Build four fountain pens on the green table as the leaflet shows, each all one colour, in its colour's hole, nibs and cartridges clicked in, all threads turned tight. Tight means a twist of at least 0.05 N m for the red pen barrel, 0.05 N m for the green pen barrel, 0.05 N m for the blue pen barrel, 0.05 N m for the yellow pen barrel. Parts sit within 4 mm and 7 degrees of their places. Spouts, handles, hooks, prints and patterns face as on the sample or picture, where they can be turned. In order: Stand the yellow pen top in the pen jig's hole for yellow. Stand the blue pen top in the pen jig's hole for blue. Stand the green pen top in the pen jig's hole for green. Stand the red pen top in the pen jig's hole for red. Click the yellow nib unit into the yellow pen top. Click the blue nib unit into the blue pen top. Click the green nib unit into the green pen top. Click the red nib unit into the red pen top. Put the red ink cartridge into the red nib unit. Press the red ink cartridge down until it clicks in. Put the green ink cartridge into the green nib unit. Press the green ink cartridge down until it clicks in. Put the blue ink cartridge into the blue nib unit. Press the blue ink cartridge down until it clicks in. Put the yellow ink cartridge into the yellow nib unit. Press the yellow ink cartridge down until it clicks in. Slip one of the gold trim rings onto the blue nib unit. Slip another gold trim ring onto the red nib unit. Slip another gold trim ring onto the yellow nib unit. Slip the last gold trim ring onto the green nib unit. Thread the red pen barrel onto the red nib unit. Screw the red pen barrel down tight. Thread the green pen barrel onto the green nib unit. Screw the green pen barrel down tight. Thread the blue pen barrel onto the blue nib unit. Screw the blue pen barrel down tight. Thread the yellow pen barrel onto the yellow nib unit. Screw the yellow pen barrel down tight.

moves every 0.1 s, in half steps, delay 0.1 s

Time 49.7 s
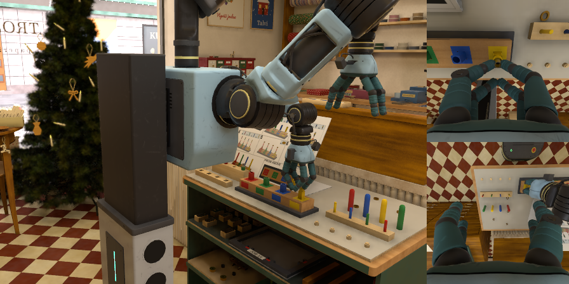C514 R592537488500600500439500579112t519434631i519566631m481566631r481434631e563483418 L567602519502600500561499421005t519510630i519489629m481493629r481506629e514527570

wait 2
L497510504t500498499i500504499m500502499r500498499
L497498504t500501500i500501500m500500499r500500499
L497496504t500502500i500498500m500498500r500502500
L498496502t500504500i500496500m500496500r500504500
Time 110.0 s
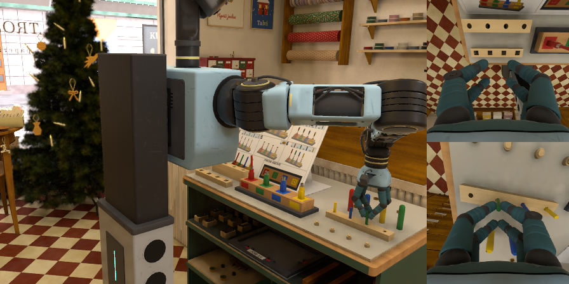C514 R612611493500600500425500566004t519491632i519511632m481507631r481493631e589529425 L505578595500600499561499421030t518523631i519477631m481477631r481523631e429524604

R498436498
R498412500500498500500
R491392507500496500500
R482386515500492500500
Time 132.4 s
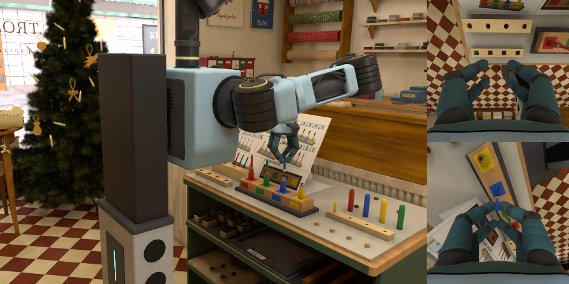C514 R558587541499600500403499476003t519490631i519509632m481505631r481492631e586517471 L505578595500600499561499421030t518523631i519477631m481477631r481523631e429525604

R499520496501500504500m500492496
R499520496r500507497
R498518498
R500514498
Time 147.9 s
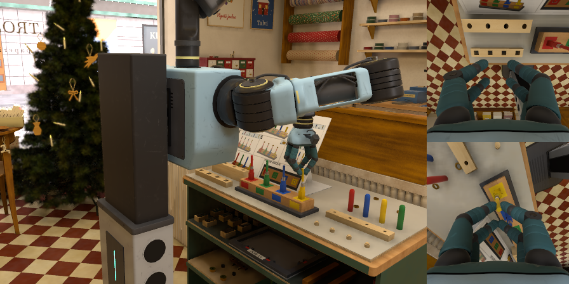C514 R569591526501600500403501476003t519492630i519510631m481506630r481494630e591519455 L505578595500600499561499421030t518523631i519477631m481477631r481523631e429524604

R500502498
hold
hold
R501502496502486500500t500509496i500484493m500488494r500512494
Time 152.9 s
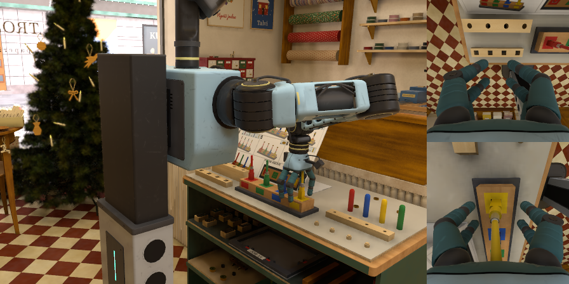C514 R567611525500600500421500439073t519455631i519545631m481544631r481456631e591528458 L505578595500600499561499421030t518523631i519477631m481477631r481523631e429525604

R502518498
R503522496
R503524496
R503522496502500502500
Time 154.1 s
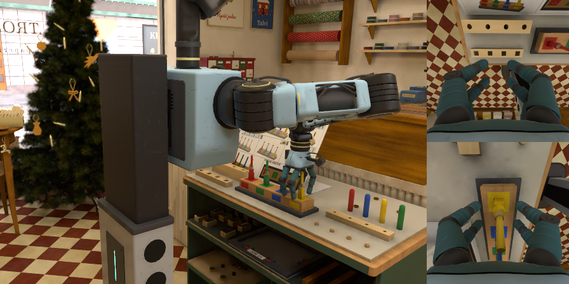C514 R568606525500600500421500439051t519468631i519534631m481534631r481466632e592526457 L505578595500600499561499421030t518523631i519477631m481477631r481523631e429525604

R496414497t500501500i500498500m500498500r500502500e496458489
R498402498t500505499i500491498m500491498r500509498
R500400498t500503500i500495500m500495500r500505500
R500418498t500506499i500492498m500492498r500508498
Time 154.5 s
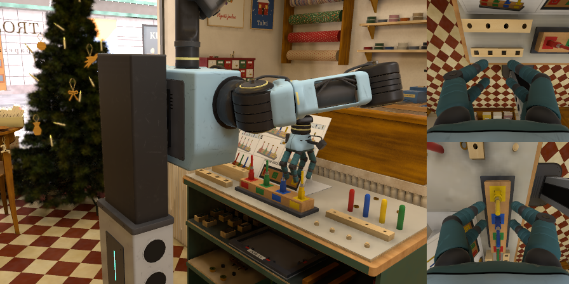C514 R568591525500600500421500439035t519475631i519526631m481525631r481475631e591519454 L505578595500600499561499421030t518523631i519477631m481477631r481523631e429525604

R499442496t500510497i500485496m500485496r500515496
R499468496t500503499i500496499m500496499r500504499
Rt500498501i500502501m500503501r500497501
hold
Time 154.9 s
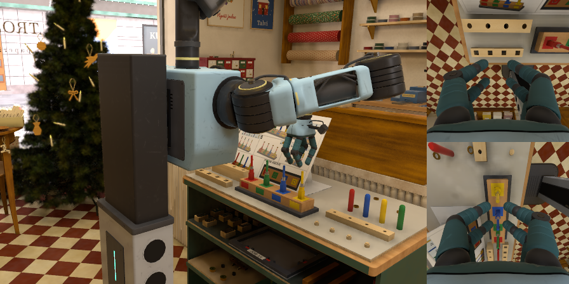C514 R568584525500600500421500439023t519480630i519518629m481518629r481482629e590516453 L505578595500600499561499421030t518523631i519477631m481477631r481523631e429525604

hold
Rm500502501r500498501
hold
Rt500498501i500503501m500502501r500498501
Rt500488503i500513503m500513503r500487503
Rt500475503i500528503m500527503r500473503
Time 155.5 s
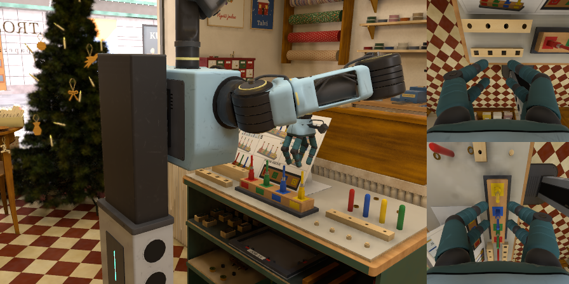C514 R568584525500600500421500439032t519476632i519524631m481524631r481476631e590516453 L505578595500600499561499421030t518523631i519477631m481477631r481523631e429525604

Rt500465500i500533501m500537500r500463500
Rt500469497i500532498
Ri500522497m500521497r500479497
Rr500489497
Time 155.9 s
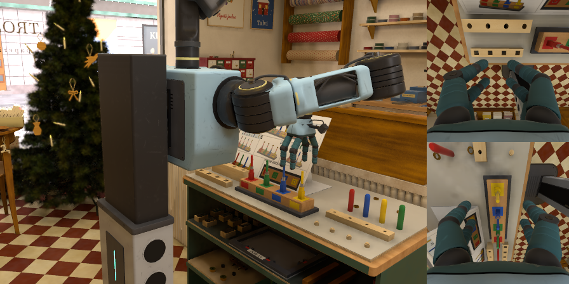C514 R568584525500600500421500439103t519439632i519558633m481558633r481442633e590516453 L505578595500600499561499421030t518523631i519477631m481477631r481523631e429525604

R500498498m500506498
Ri500502499m500502499
R506498499500502500500t500512500i500489500m500489500r500511500
R516500502500506500500i500488500m500488500r500512500
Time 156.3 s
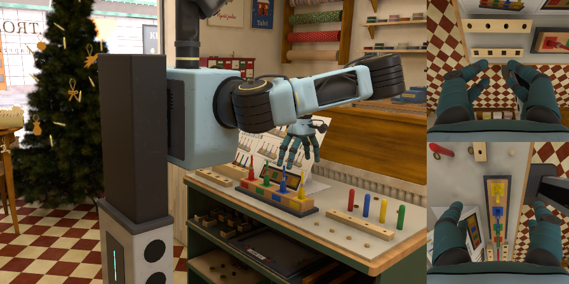C514 R568584525500600500421500439112t519435631i519566631m481566631r481434631e590516453 L505578595500600499561499421030t518523631i519477631m481477631r481523631e429525604

R530500504500510500500t500511500m500489500r500512500
R541500508500512500500t500510499i500491499m500490499r500510499
R551500510500514500500t500511497i500490499m500490499r500511499
R555500510500516498500t500511493i500490498m500490497r500511495
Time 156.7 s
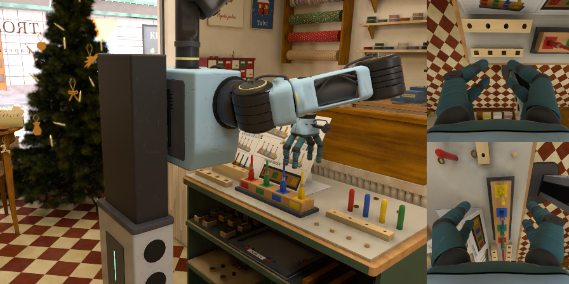C514 R573584526500600500418499443085t519451631i519552631m481551631r481449631e591517453 L505578595500600499561499421030t518523631i519477631m481477631r481523631e429525604

R555500508500518498500t500515485i500489491m500489489r500513488
R555500508500518498500t500515483i500486485m500485484r500517482
R555502508502518500500t499512486i500484483m500485483r500514484
R555502510502516500500t500509491i500487486m500488487r500511488
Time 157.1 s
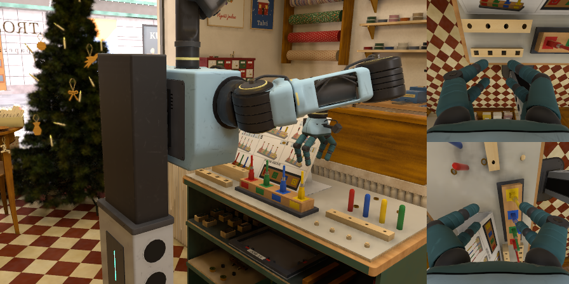C514 R581584528500600500413500451056t519467618i519540625m481539623r481463622e591518453 L505578595500600499561499421030t518523631i519477631m481477631r481523631e429525604

R555502510500516498500t500508496i500491490m500491491r500509493
R555500510500516498500t500503498i500492494m500491495r500508496
R555500510500516498500t500504500i500493497m500497498r500503498
R553500510500516498500t500502500i500497499m500497499r500503499
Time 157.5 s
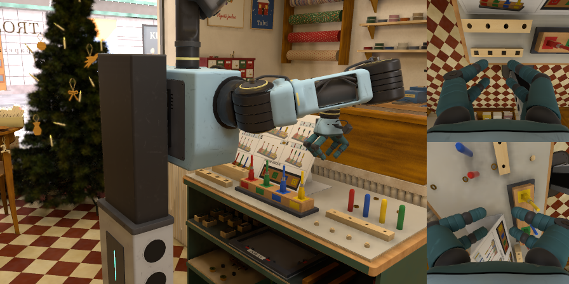C514 R592584530500600500408500461031t519477609i519524610m481524610r481477610e591519455 L505578595500600499561499421030t518523631i519477631m481477631r481523631e429525604

R555500510500518498500i500500499m500498499r500502499e497498518
R555500510500518498500t500503498i500496497m500493497r500507497
R555500510502518500500t500501500i500498500m500498500r500501500
R553504510502516500500
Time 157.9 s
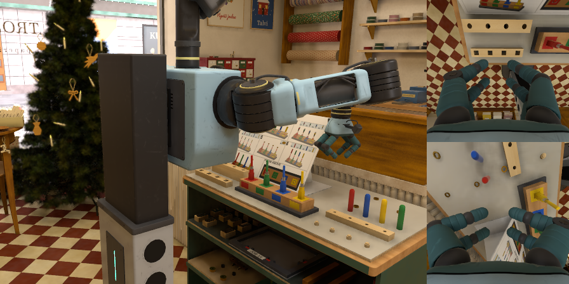C514 R602584533500600500405500470025t519480608i519521608m481520608r481481608e590519458 L505578595500600499561499421030t518523631i519477631m481477631r481523631e429525604

R553508508502516498500
R551514508500516498500t500499500
R549522507500514498500
R544532507500514498500
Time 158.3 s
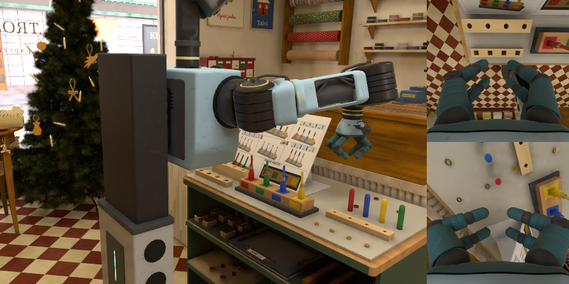C514 R611586534500600500402500479025t519480609i519520609m481520609r481480609e590522461 L505578595500600499561499421030t518523631i519477631m481477631r481523631e429525604

R538542506500512498500
R530552504
R520558503500506500500
R510562500
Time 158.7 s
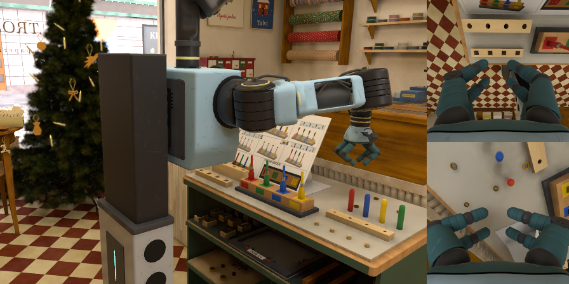C514 R617594536500600500401500485025t519479609i519520609m481520609r481480609e590526466 L505578595500600499561499421030t518523631i519477631m481477631r481523631e429525604

R504564499
R500564498
R500564498
R498566498
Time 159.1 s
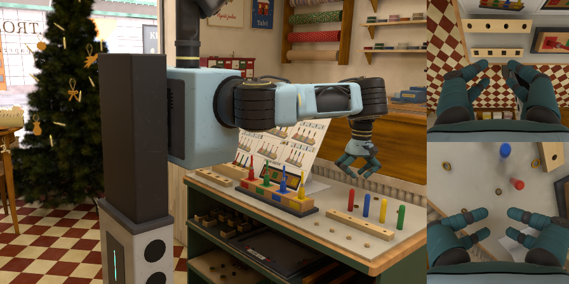C514 R618605536499600500401499487025t519479609i519520609m481520609r481480609e589532468 L505578595500600499561499421030t518523631i519477631m481477631r481523631e429525604

R498564498
R498564498
R499558496
R498546498
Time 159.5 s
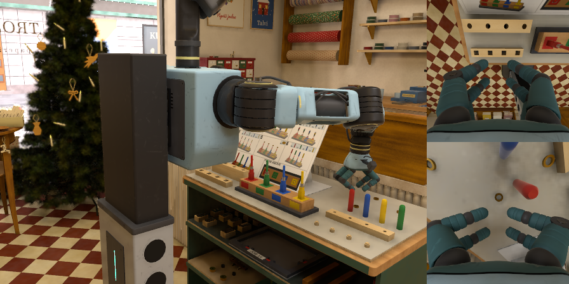C514 R618616536499600500401499487025t519479609i519520609m481520609r481480609e588537470 L505578595500600499561499421030t518523631i519477631m481477631r481523631e429525604

R498530498
R498518498
hold
R500504498
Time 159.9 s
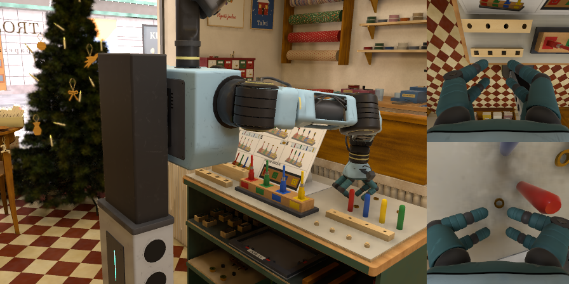C514 R618621536500600500401500487025t519479609i519520609m481520609r481480609e588540471 L505578595500600499561499421030t518523631i519477631m481477631r481523631e429525604

hold
hold
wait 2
R497506495
R495512493
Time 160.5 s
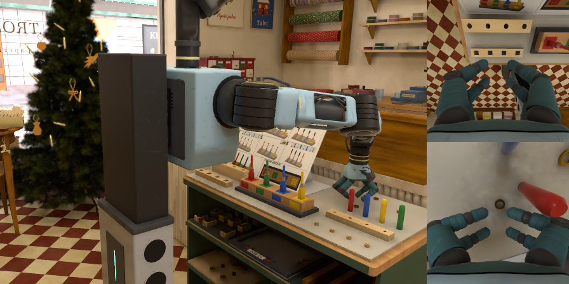C514 R618622536500600500401500487025t519479609i519520609m481520609r481480609e588540471 L505578595500600499561499421030t518523631i519477631m481477631r481523631e429525604

R495520493
R495524495
R497520495
R498514498
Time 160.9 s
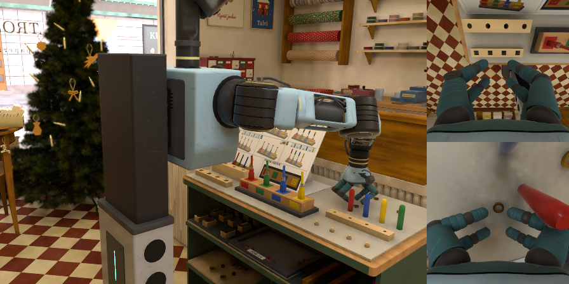C514 R618625535500600500401500487025t519479609i519520609m481520609r481480609e587541471 L505578595500600499561499421030t518523631i519477631m481477631r481523631e429525604

R498508498
hold
hold
hold
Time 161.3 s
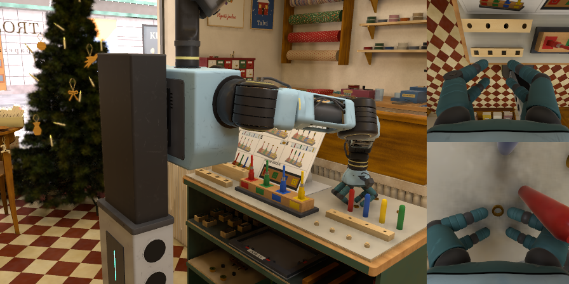C514 R618626535500600500401500487025t519479609i519520609m481520609r481480609e587542471 L505578595500600499561499421030t518523631i519477631m481477631r481523631e429525604

Rt500505500i500495500m500495500r500505500
hold
hold
Rt500505500i500495500m500495500r500505500
Ri500495500m500495500
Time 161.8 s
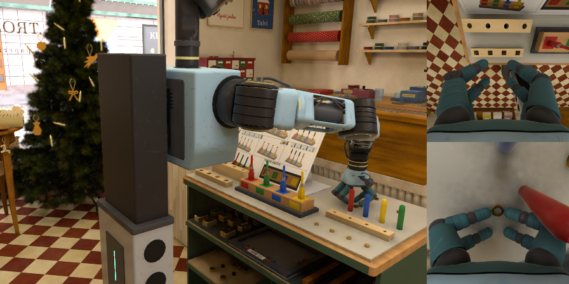C514 R618626535500600500401500487016t519484609i519516609m481516609r481484608e587542471 L505578595500600499561499421030t518523631i519477631m481477631r481523631e429525604

Rt500504501r500504501
Rt500499501i500501501m500496501r500504501
Rm500496500r500504500
Ri500501500m500495500r500505500
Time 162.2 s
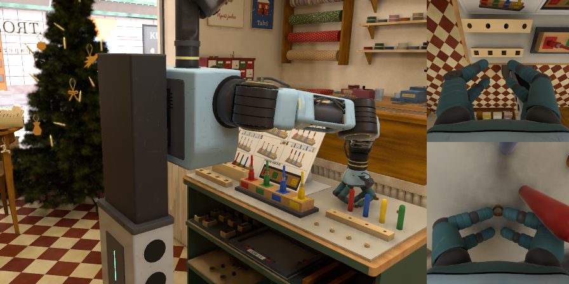C514 R618626535500600500401500487012t519486609i519514609m481511609r481489609e587542471 L505578595500600499561499421030t518523631i519477631m481477631r481523631e429525604

Rt500499500m500495500r500505500
Rm500495500r500505500
Rm500501500r500501500
Rt500502500i500497499m500499499r500501499
Rt500503499i500496498m500498498r500502498
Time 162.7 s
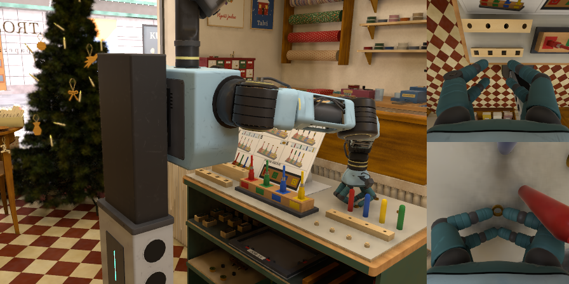C514 R618626535500600500401500487010t519487608i519513608m481507608r481493608e587542471 L505578595500600499561499421030t518523631i519477631m481477631r481523631e429525604

R500500498m500497498
R498496498m500497498r500503498
R498490498i500497499
R498484498
R498474498t500502499i500498499m500497498
R498466498
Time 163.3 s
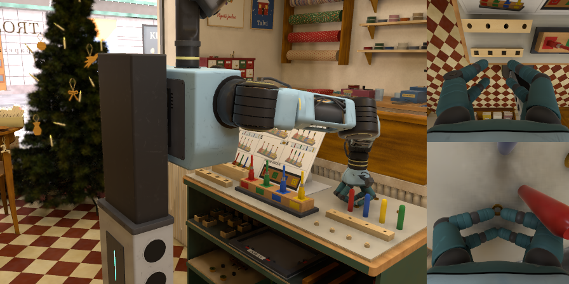C514 R618625535500600500401500487007t519488608i519511607m481506608r481494608e588541470 L505578595500600499561499421030t518523631i519477631m481477631r481523631e429525604

R501448496i500498499
R499422496
R500396498
R498380498500500500500
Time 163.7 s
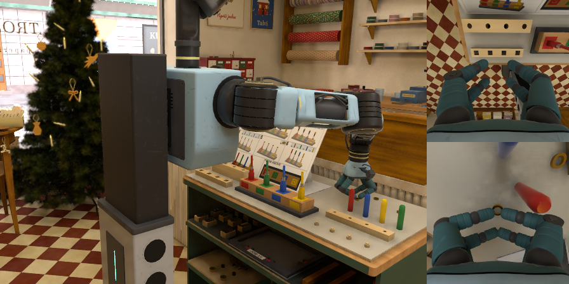C514 R618615535500600500401500487007t519488608i519511607m481506608r481494608e589535467 L505578595500600499561499421030t518523631i519477631m481477631r481523631e429525604

R494374497t500501500e504436486
R488376498
R470392500500500500500
R443418502t500502499r500503498
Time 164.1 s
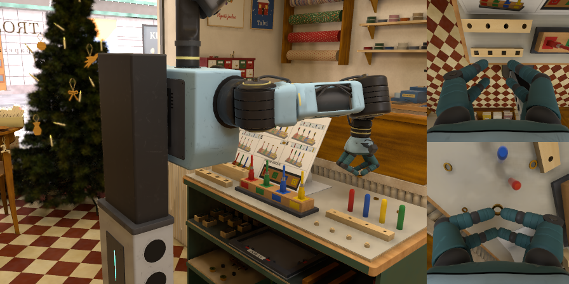C514 R617595535500600500401500487007t519488608i519511607m481506608r481494608e590525464 L505578595500600499561499421030t518523631i519477631m481477631r481523631e429524604

R408448506
R375474510m500496498
R351490512i500497499
R338498514
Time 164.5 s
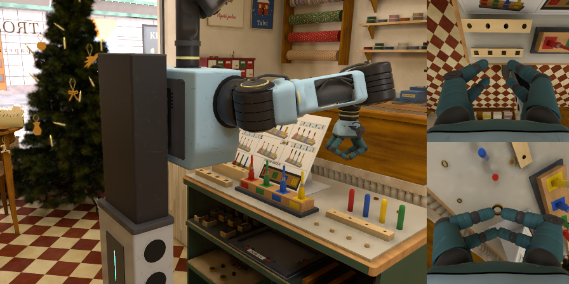C514 R604586537501600501401501487007t519488608i519511608m481506608r481494608e590520461 L505578595500600499561499421030t518523631i519477631m481477631r481523631e429524604

R334500516
R336502514
R351502512e483484544
R373504509
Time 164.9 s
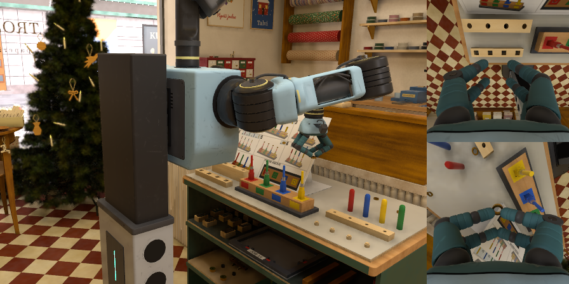C514 R574586540501600500401501487007t519488608i519511608m481506608r481494608e588517466 L505578595500600499561499421030t518523631i519477631m481477631r481523631e429524604

R408508506
R443514502
R472516500
R488514498
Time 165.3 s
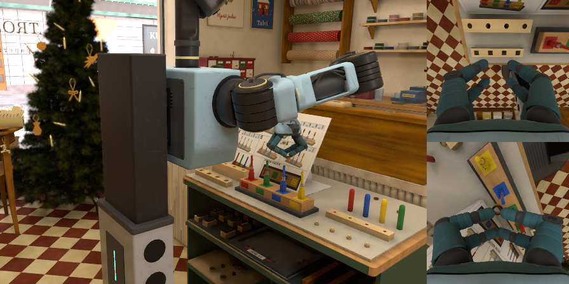C514 R559587541501600500401501487007t519488608i519511608m481506608r481494608e586516471 L505578595500600499561499421030t518523631i519477631m481477631r481523631e429524604

hold
R498504498
R498502498
hold
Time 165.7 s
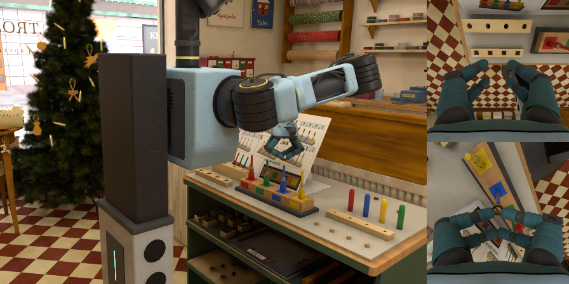C514 R559589541500600500401500487007t519488608i519511608m481506608r481494608e586516472 L505578595500600499561499421030t518523631i519477631m481477631r481523631e429524604

hold
hold
R499508496
R499518496
R499526496
